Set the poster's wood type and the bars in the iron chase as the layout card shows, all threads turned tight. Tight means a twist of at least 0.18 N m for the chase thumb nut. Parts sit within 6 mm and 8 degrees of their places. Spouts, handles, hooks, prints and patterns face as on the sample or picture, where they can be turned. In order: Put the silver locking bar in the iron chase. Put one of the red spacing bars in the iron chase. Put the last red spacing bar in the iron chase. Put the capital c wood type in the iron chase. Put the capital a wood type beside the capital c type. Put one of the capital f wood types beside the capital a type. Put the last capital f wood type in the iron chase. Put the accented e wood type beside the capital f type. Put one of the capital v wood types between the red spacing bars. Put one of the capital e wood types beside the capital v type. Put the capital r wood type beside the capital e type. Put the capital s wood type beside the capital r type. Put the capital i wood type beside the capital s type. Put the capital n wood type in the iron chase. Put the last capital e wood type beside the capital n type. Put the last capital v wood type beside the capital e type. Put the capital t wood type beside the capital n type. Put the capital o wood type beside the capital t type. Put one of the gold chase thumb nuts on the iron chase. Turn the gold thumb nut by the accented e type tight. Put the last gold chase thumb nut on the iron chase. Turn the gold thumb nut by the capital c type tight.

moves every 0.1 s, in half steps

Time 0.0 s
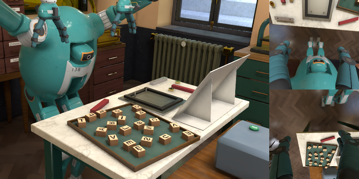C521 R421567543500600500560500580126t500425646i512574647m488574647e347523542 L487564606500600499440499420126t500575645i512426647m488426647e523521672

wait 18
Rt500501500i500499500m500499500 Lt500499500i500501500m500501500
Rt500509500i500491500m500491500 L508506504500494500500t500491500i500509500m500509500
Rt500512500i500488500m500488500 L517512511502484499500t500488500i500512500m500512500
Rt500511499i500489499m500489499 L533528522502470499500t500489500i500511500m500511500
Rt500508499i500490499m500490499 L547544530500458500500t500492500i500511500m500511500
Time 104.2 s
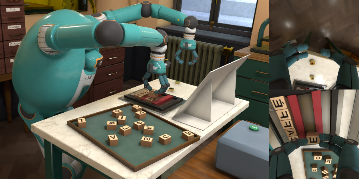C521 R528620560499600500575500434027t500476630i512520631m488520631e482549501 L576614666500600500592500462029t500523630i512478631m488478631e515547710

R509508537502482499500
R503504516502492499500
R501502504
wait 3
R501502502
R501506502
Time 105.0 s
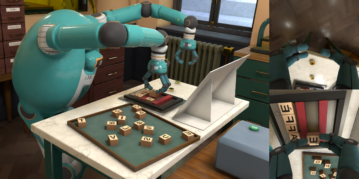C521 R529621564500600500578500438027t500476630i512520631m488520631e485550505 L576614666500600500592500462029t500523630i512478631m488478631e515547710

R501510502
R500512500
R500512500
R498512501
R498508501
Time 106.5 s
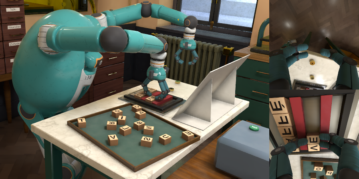C521 R529629563500600500578500438027t500476630i512520631m488520631e485554504 L576614666500600500592500462029t500523630i512478631m488478631e515547710

hold
R500500500t500509496i500493498
Rt500504498i500497499m500497499
R500498500t500499500i500501500m500501500
R500496500t500498500i500502500m500502500
R500490500t500496500i500504500m500504500
R500484500t500495500i500506500m500507500
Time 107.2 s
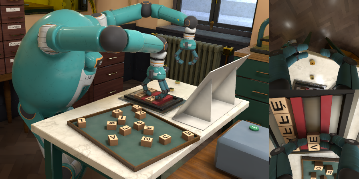C521 R528628563500600500578500438031t500474630i512522631m488522631e485554504 L576614666500600500592500462029t500523630i512478631m488478631e515547710

R499468498499502498500t500497500
R495454493499506498500t500499500
R486454477500522500500t500501500
R475464458501542502500
R464478434500564500500e447474451
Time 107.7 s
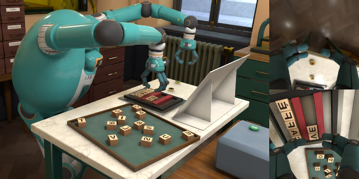C521 R526617558500600500566500425038t500472630i512526631m488527631e480548500 L576614666500600500592500462029t500523630i512478631m488478631e515547710

R453492419500582500500e430478438
R444498407500596500500e418484433
R440504400501602502500e409494434
R442500400500604500500e399490440
R441500398500604500500
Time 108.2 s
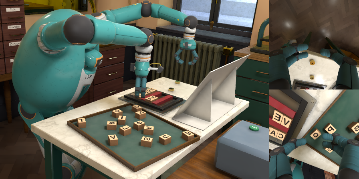C521 R511616533501600500485500401038t500472630i512526631m488527631e457544483 L576614666500600500592500462029t500523630i512478631m488478631e515546710

R439500398500604500500
R439500398500604500500
R442508400501604502500
R445512403501602502500
R451520415500590500500
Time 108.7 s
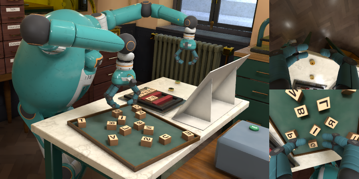C521 R494617505500600500410500457038t500472630i512526631m488527631e428545474 L576614666500600500592500462029t500523630i512478631m488478631e515546710

R459528432500572500500
R472524450500550500500
R483516470500530500500
R494508487498514501500
R499502496
